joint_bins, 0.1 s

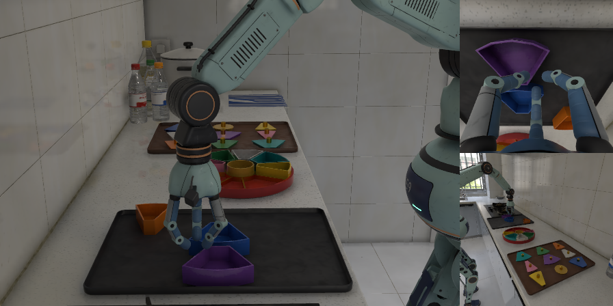R joints -22 54 76 -3 46 53, 562 227 67, 1 0 -100, 87 -50 1, 24, tips 0 -21 146, 17 10 147, -17 10 147. Torso joints 315. Base. Camera 502 1127 514, 0 -95 -30, -100 1 -1

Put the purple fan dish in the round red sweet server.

127 131 127 128 126 129 33 128 132 128 125 126 128 131 126 128 128 128 128 128
